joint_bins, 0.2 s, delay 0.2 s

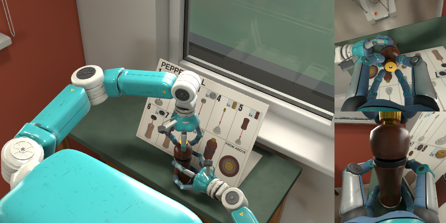R joints 33 26 -47 96 -75 24 -109, 448 51 72, 23 97 -7, 68 -21 -71, 75, tips 0 -48 123, 43 0 123, 0 41 123, -43 0 123. L joints 89 31 -63 90 -88 100 -164, 450 53 180, 0 0 -100, -48 88 0, 36, tips 0 25 123, 25 0 123, 0 -24 123, -24 0 123. Torso joints 434. Camera -353 -406 1121, 63 41 -66, 54 -84 0

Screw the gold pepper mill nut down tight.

128 128 128 128 128 128 128 122 128 128 128 128 128 128 128 128 128 128 128 128 129 129 127 128 129 128 208 76 128 128 128 128 128 128 128 128 128 128 128 128 128
